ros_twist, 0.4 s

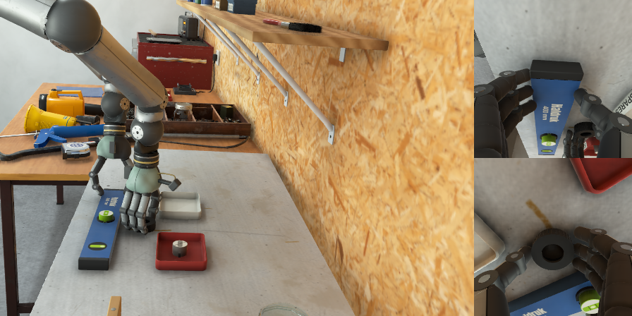R 517 -320 760, 0 1 -100, -75 -66 -1, 52, tips 0 -36 145, 23 35 147, 0 34 147, -23 33 147. L 485 -133 773, -8 -28 -96, 94 -35 2, 52, tips 0 37 145, 23 -35 146, 0 -33 146, -23 -29 145. Base. Camera 147 -1470 1320, 45 84 -30, 89 -45 8

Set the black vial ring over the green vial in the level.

right_twist: {linear: {x: 0.000, y: 0.000, z: 0.008}, angular: {x: 0.00, y: 0.00, z: 0.07}}
right_gripper: {position: 0.034}
right_thumb: {thumb_x: 0.000, thumb_y: 0.028, thumb_z: -0.008}
right_index: {index_x: 0.000, index_y: -0.024, index_z: -0.002}
right_middle: {middle_x: 0.000, middle_y: -0.022, middle_z: -0.004}
right_ring: {ring_x: 0.000, ring_y: -0.020, ring_z: -0.003}
left_twist: {linear: {x: 0.000, y: 0.000, z: 0.000}, angular: {x: 0.00, y: 0.00, z: 0.00}}
left_gripper: {position: 0.038}
left_thumb: {thumb_x: 0.000, thumb_y: 0.000, thumb_z: 0.000}
left_index: {index_x: 0.000, index_y: 0.000, index_z: 0.000}
left_middle: {middle_x: 0.000, middle_y: 0.000, middle_z: 0.000}
left_ring: {ring_x: 0.000, ring_y: 0.000, ring_z: 0.000}
cmd_vel: {linear: {x: 0.000, y: 0.000}, angular: {z: 0.000}}
